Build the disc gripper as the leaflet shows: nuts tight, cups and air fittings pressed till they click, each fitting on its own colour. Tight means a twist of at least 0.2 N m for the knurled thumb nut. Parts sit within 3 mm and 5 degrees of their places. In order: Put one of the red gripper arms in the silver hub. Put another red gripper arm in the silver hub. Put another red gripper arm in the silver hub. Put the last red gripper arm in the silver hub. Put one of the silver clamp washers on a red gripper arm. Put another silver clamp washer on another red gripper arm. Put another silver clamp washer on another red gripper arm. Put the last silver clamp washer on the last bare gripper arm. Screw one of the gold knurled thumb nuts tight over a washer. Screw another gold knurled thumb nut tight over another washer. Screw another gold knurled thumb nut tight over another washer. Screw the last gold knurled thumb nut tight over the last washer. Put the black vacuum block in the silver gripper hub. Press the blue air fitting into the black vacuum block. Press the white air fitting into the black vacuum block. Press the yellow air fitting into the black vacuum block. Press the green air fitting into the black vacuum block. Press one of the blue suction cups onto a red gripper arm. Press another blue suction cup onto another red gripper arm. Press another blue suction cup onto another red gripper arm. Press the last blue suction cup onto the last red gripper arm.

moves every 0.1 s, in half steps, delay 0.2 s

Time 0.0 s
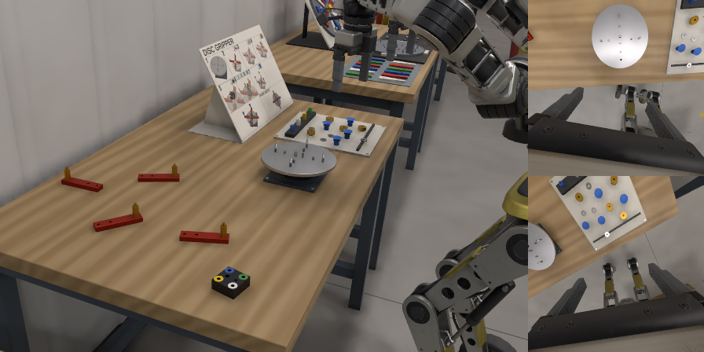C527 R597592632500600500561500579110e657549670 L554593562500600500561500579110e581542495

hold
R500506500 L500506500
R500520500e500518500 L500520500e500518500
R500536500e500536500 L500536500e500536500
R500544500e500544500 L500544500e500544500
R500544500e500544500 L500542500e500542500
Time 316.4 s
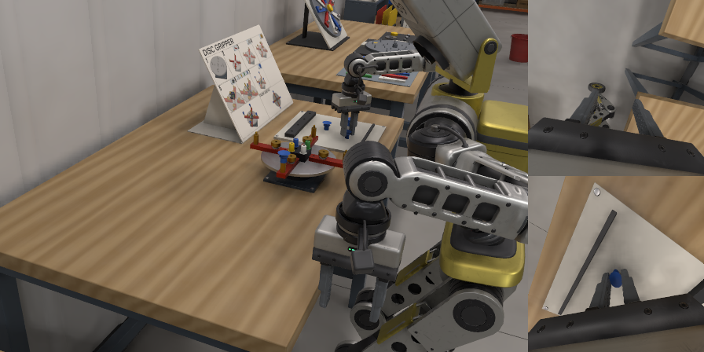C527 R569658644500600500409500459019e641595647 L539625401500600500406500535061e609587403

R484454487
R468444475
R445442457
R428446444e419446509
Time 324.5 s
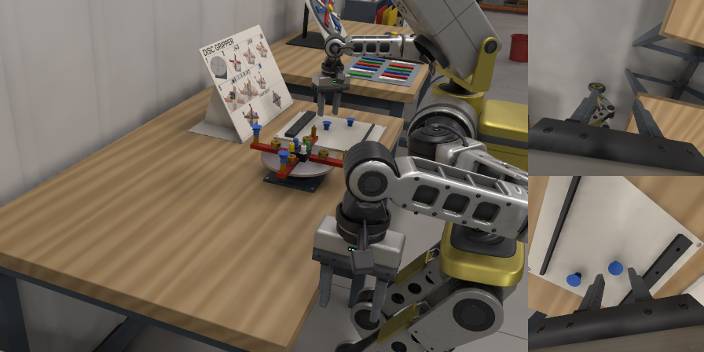C527 R554648660500600500409500459042e626588650 L539625401500600500406500535061e609586403

R501540498499500502500
R500534500
R500522500500500500494
R500510500
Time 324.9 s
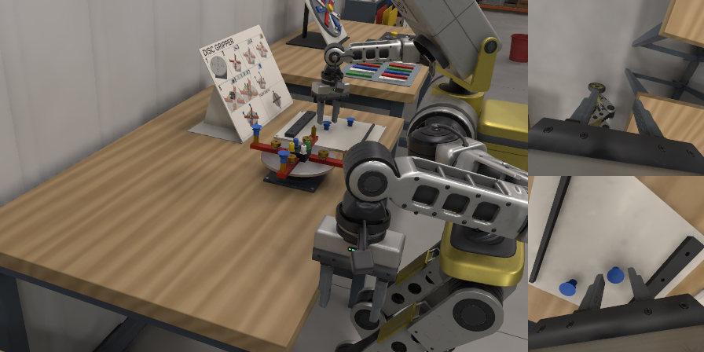C527 R555656660500600500409500459042e625590650 L539625401500600500406500535061e609586403

hold
hold
R500500500500500500464
hold
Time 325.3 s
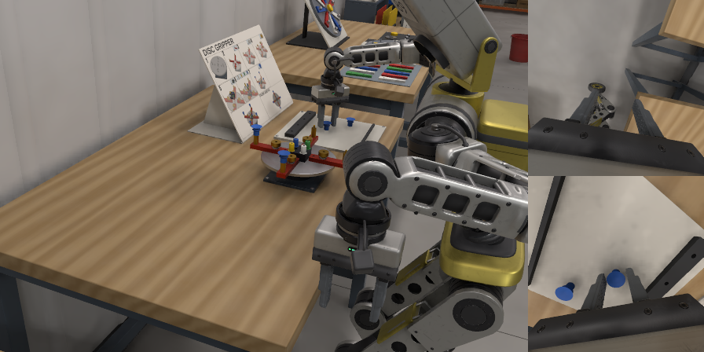C527 R555658660500600500409500459036e625590650 L539625401500600500406500535061e609586403

hold
hold
hold
hold
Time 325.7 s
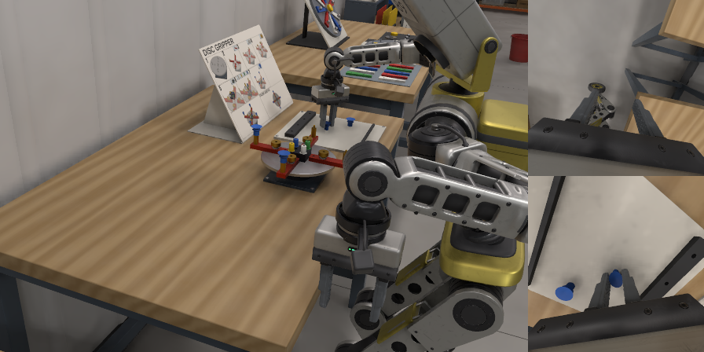C527 R555658660500600500409500459020e625590650 L539625401500600500406500535061e609586403

hold
R499488497
R500476496e505488498
R502462483
R499454466
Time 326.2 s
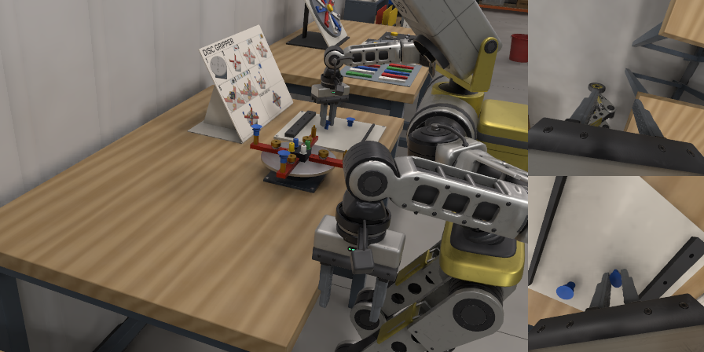C527 R554656659500600500409500459019e625590650 L539625401500600500406500535061e609586403

R501460440
R501468418
R501472400
R502472389
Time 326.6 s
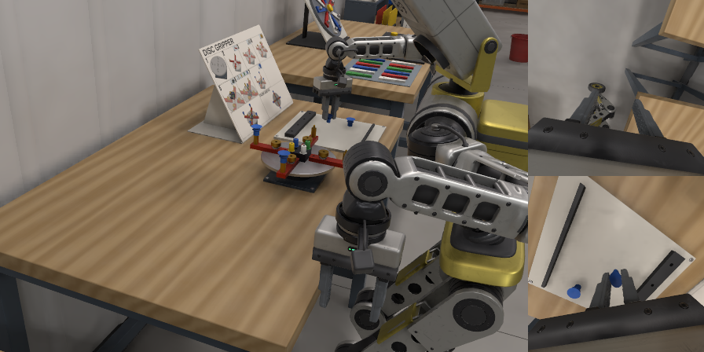C527 R555647650500600500409500459019e627588649 L539625401500600500406500535061e609587403

R503472383
R503472383e468472497
R503472383e460462495
R501472382
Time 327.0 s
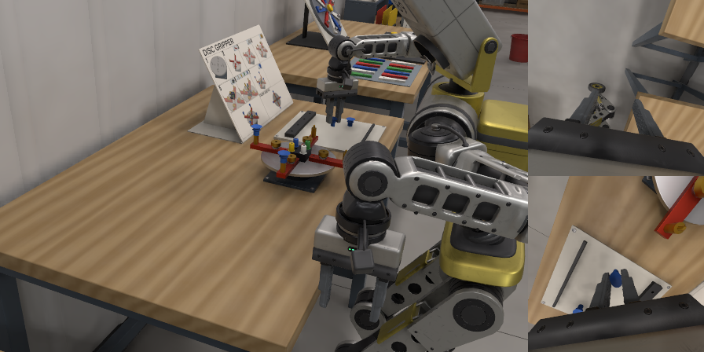C527 R556641626500600501409500459019e625586649 L539625401500600500406500535061e609587403

R501472382
R500472384
R501472382
R503474383
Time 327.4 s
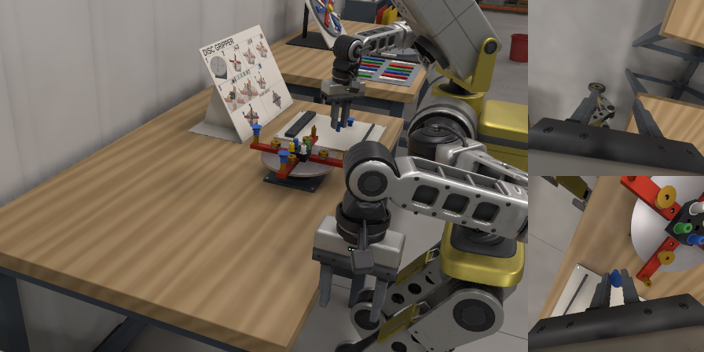C527 R556635601500600501409500459019e613578647 L539625401500600500406500535061e609587403

R502476389e419446453
R501480400
R501490422
R498500445
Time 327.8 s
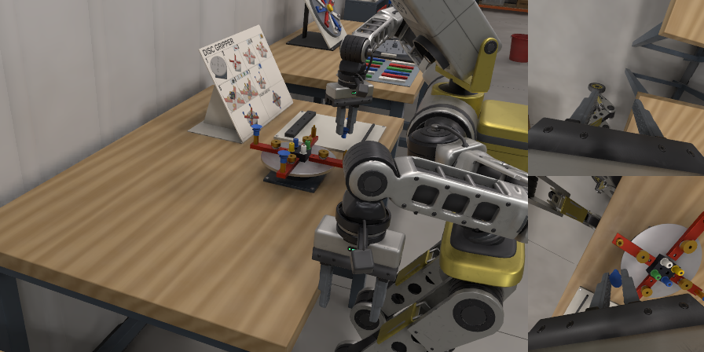C527 R557630577500600501409500459019e595567639 L539625401500600500406500535061e609587403

R497512470
R499518484
R501514494
hold
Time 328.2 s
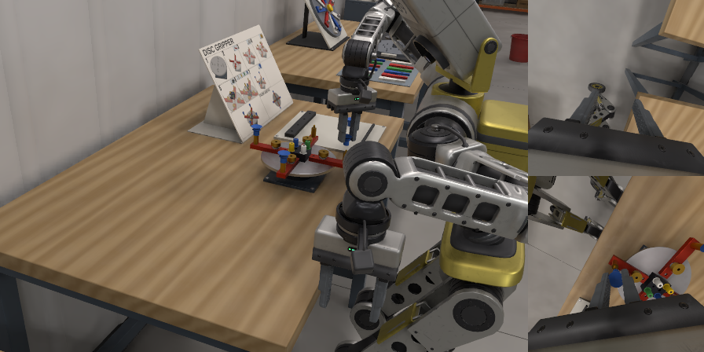C527 R557631566500600500409500459021e585562632 L539625401500600500406500535061e609587403

hold
hold
hold
hold
hold
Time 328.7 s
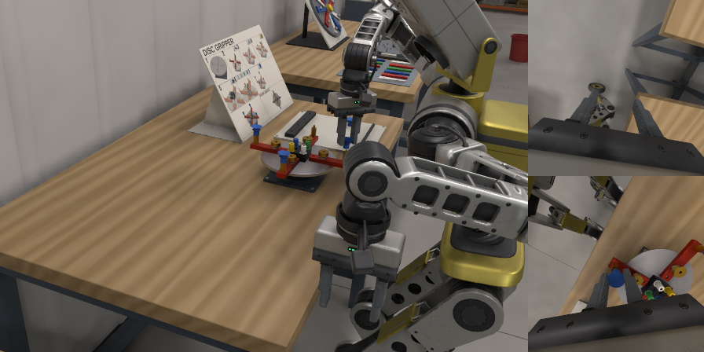C527 R557632566500600500409500459027e584563631 L539625401500600500406500535061e609587403

R501504503
R503508504
R503510504
R500510500
R500510500
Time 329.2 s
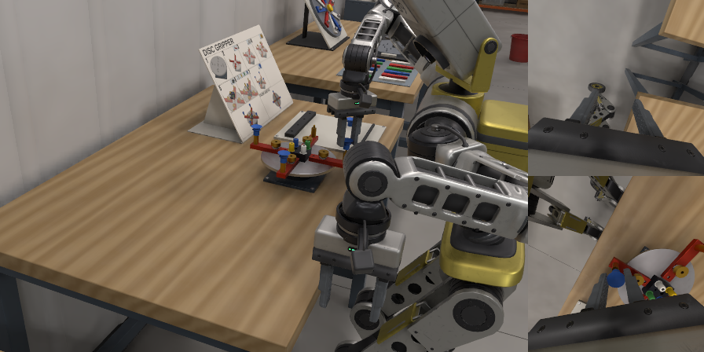C527 R557633566500600500409500459028e584563632 L539625401500600500406500535061e609587403

R500510500
R499512502
R499512502
R499510502
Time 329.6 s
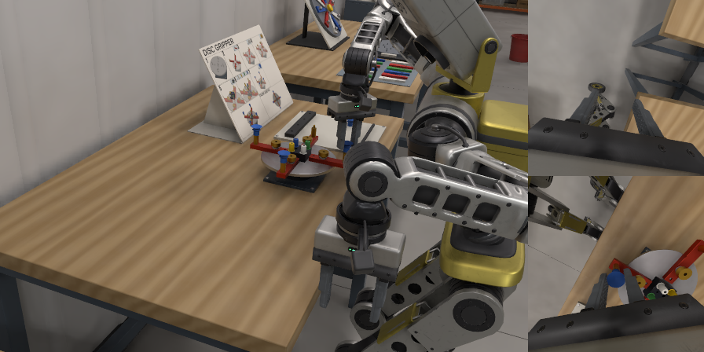C527 R558635566500600500409500459028e584564632 L539625401500600500406500535061e609587403

R499514502
R499516502
R499520502
R499516502
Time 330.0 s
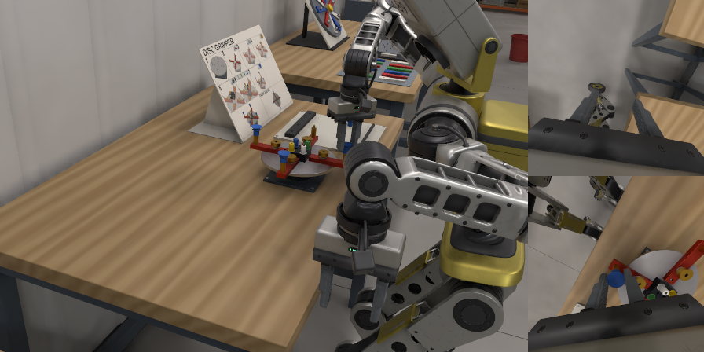C527 R558636566500600500409500459028e584565632 L539625401500600500406500535061e609587403

R499512502
R499508502
R499504502
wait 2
R500500500
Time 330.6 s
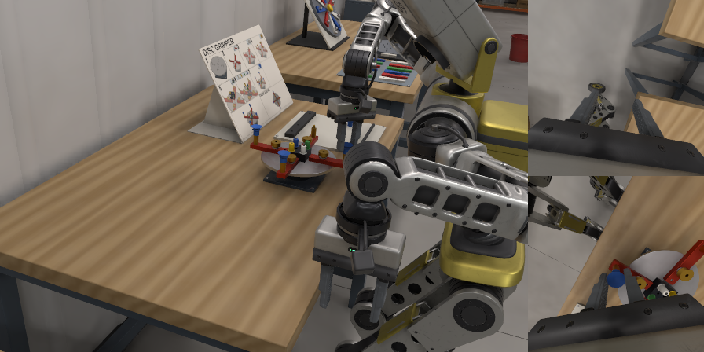C527 R558636566500600500409500459028e583565632 L539625401500600500406500535061e609587403

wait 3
R500500500500500500511
hold
hold
R499490502
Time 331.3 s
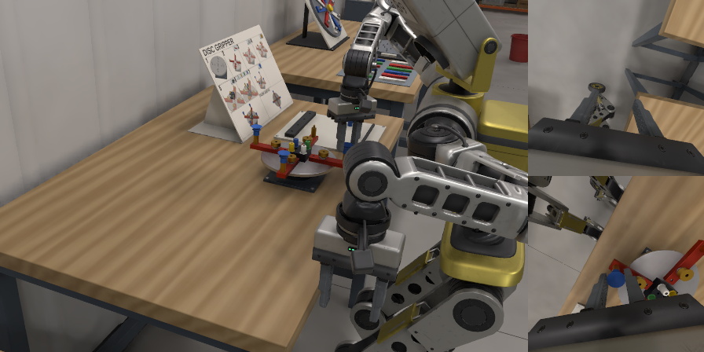C527 R558636566500600500409500459039e583565632 L539625401500600500406500535061e609587403

R499478506
R502470519
R506470537500500500503
R511480564
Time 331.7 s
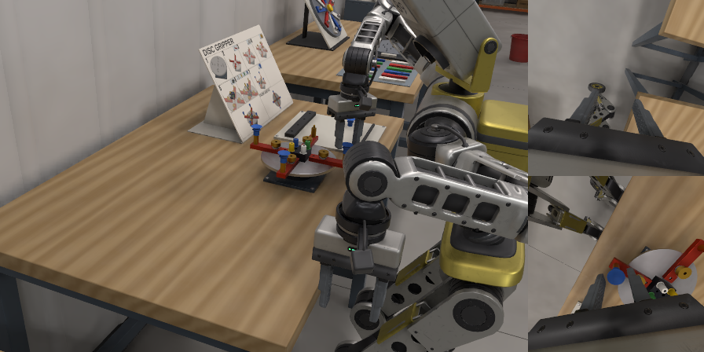C527 R558633567500600500409500459039e585564632 L539625401500600500406500535061e609587403

R516496589
R520510608
R521518618
R521524623
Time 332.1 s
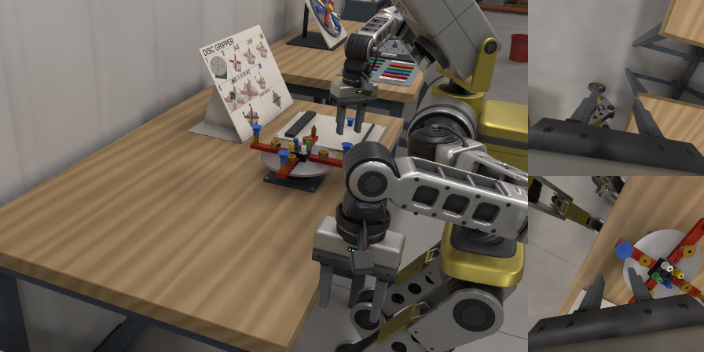C527 R560629580499600500409499459042e598568641 L539625401500600501406500535061e609587403

R521524623
R521524623
R520524624
R522524625
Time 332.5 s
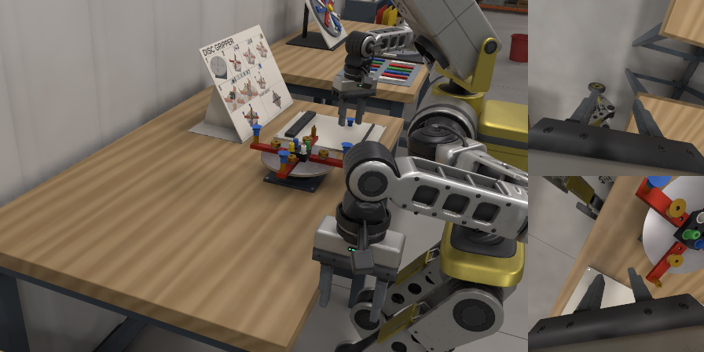C527 R564633606500600499409499459042e622582649 L539625401500600501406500535061e609587403

R522524625
R520524624
R519524623503502499500
R520524622
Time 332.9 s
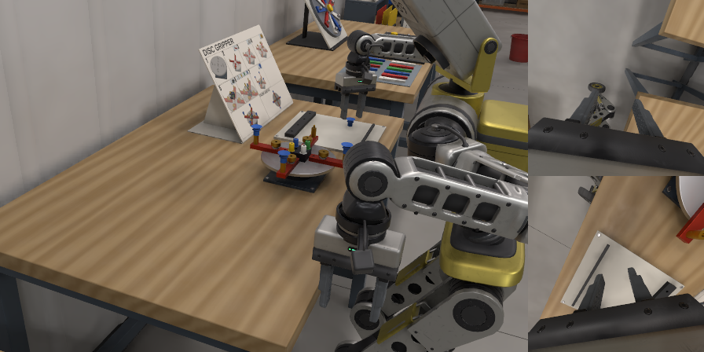C527 R569639632500600499409499459042e639592648 L539625401500600501406500535061e609587403

R520522620
R518520603
R511516581
R505516552
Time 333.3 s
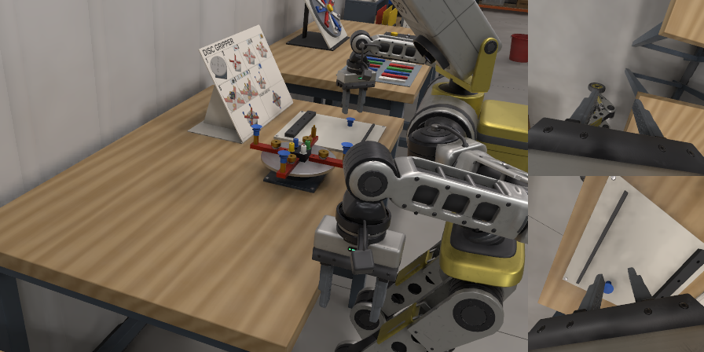C527 R573644658500600499409500460042e644595646 L539625401500600500406500535061e609587403

R502516528
R501512512
hold
hold
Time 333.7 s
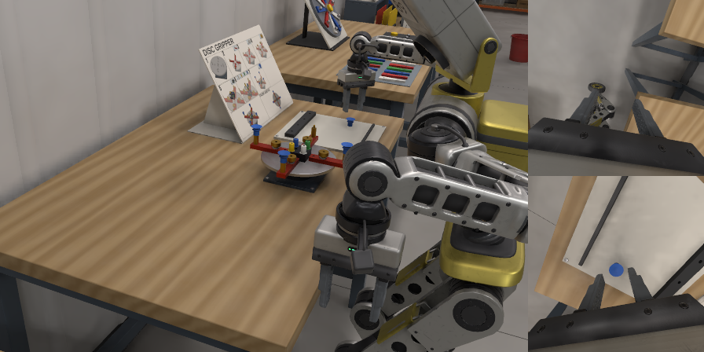C527 R575647671500600500409500460042e643595647 L539625401500600500406500535061e609587403

R498500499
hold
hold
R500510500500498500500
R498522499
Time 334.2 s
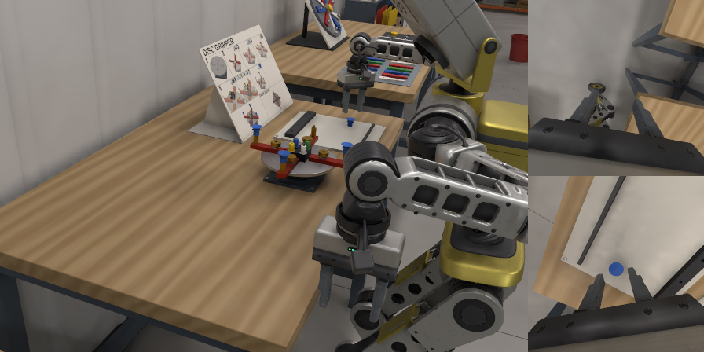C527 R575648671500600500409500460042e643595647 L539625401500600500406500535061e609587403

R498534499
R498540499
R500534500
R500522500500500500494
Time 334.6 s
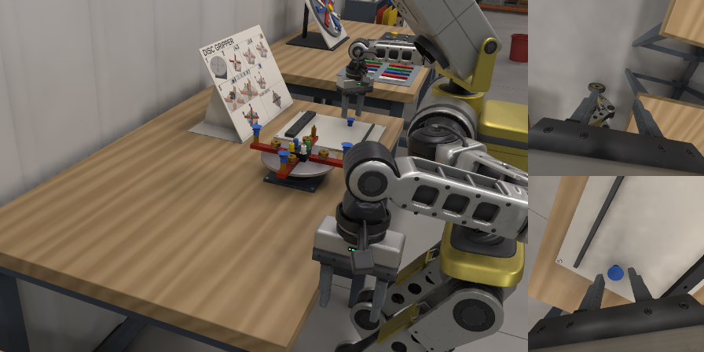C527 R575653671500600500409500459042e643595647 L539625401500600500406500535061e609587403

R500510500
hold
hold
R502500501500500500464
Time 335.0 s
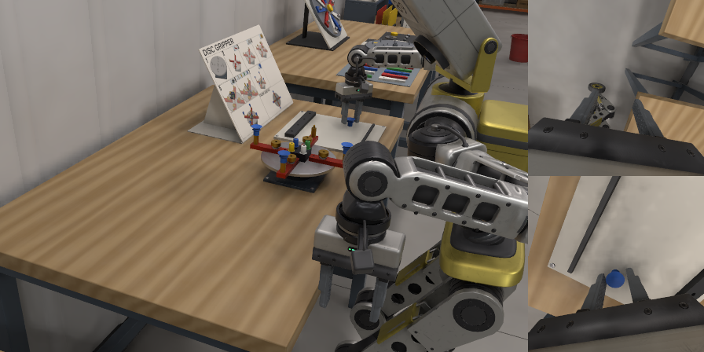C527 R575658671500600500409500459036e642596647 L539625401500600500406500535061e609587403

hold
hold
hold
hold
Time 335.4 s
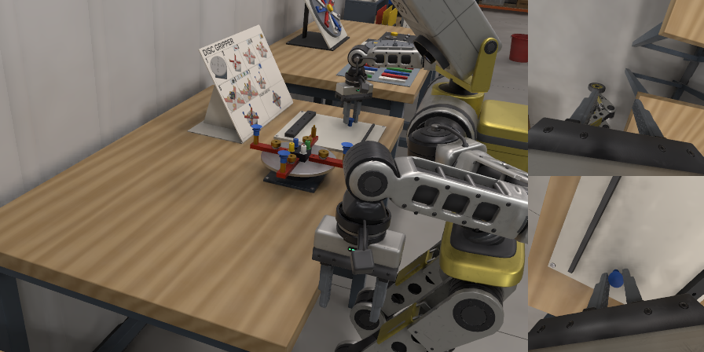C527 R575658671500600500409500459022e642596647 L539625401500600500406500535061e609587403

hold
R498486499
R496472496
R489458481
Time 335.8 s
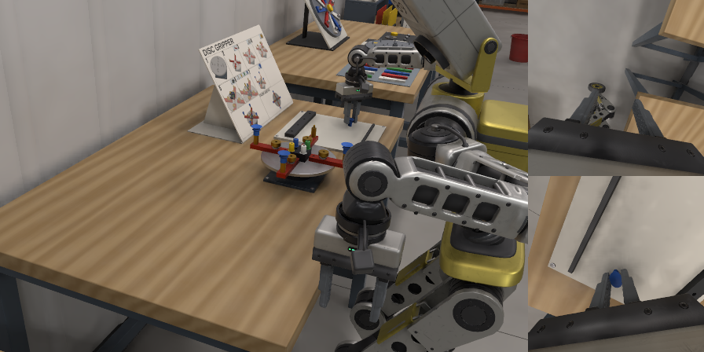C527 R575657671500600500409500459019e642596647 L539625401500600500406500535061e609587403

R482452464
R467452441
R455460419
R447464404
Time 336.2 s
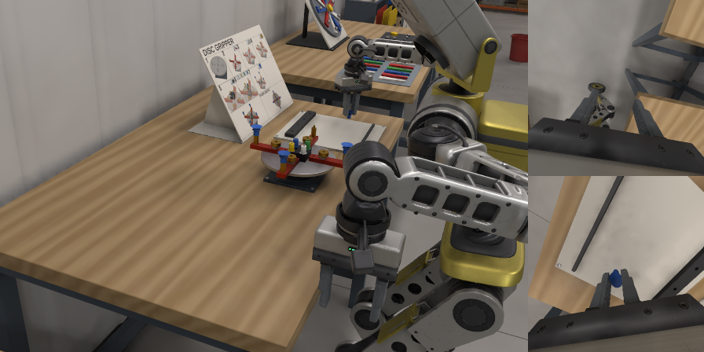C527 R572648665500600500409500459019e642595647 L539625401500600500406500535061e609587403

R442462397
R441462394e436470508
R441462394e430464505
R443462395e426462501
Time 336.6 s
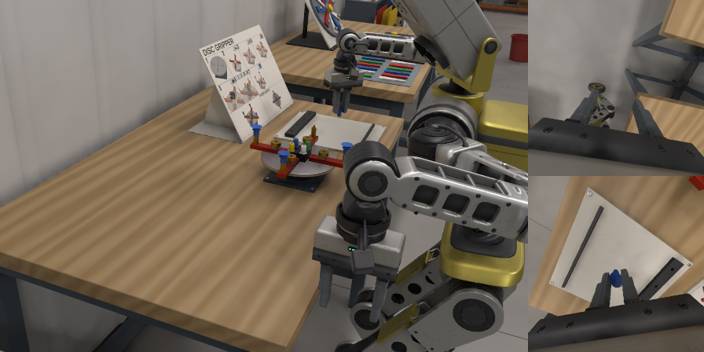C527 R560640644500600501409500459019e634592649 L539625401500600500406500535061e609587403

R443464395497500501500
R443466400
R448472407
R461484427
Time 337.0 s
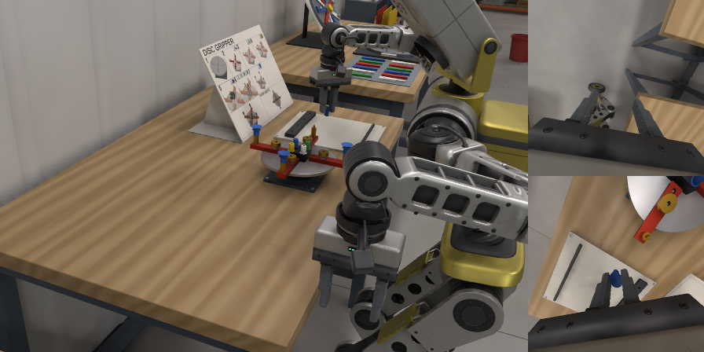C527 R548632622500600500409500459019e617584649 L539625401500600500406500535061e609587403

R472498448
R483512471
R491518487
R497514496
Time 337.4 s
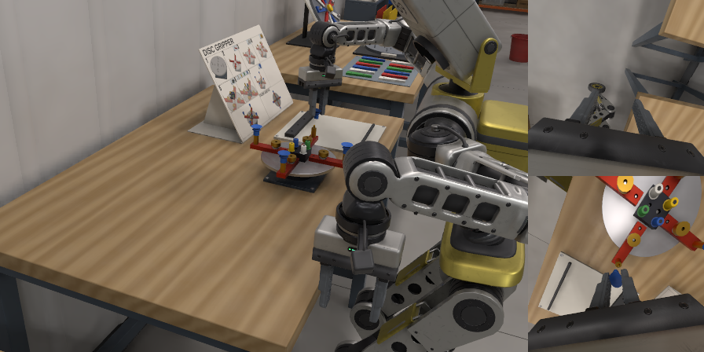C527 R540629607500600500409500459019e602579645 L539625401500600500406500535061e609587403

hold
hold
hold
hold
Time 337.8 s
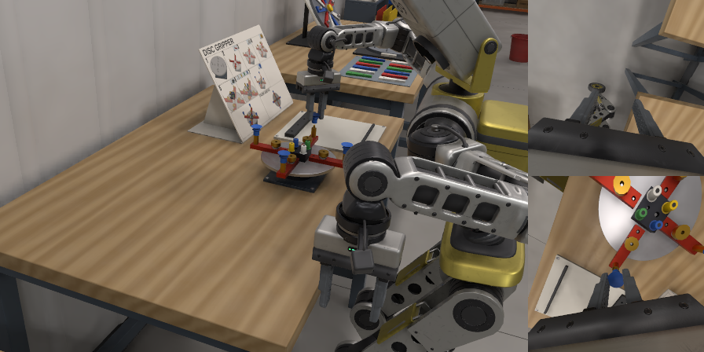C527 R540632606500600500409500459024e600580645 L539625401500600500406500535061e609587403

hold
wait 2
R500504500
R500508500
R500512500
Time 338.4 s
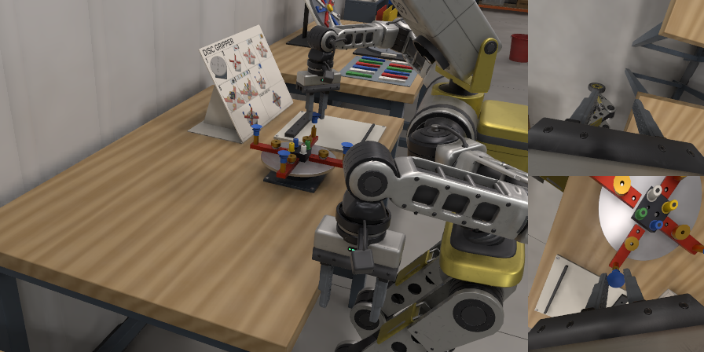C527 R540632606500600500409500459027e600580645 L539625401500600500406500535061e609587403

R500512500
R500510500
R500510500
R500512500
